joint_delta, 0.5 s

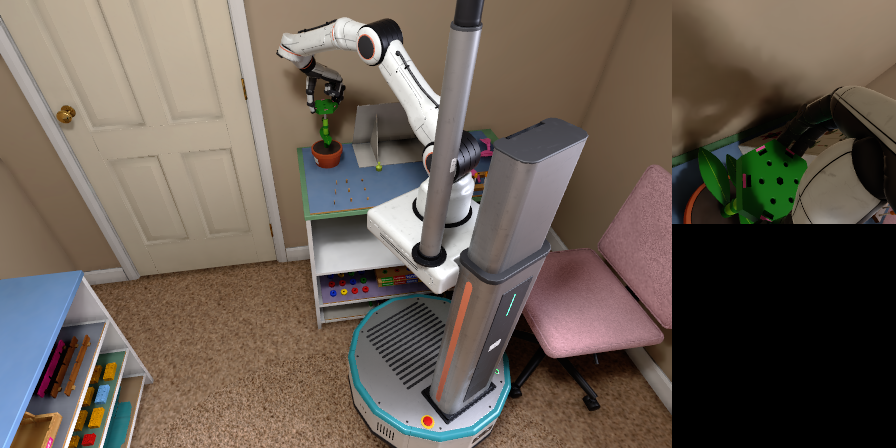R joints -9 44 67 -65 89 78, 763 -21 1030, 0 -1 -100, 13 -99 1, 89, tips 22 11 177, 33 122 178, 9 121 178, -15 61 80, -31 59 72. Torso joints 576. Base. Camera -574 730 1766, 64 -37 -67, -53 -85 -4

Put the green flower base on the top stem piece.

R502502539516431526485t501516499i499492500m500491499r500500500l501500500 B500500500
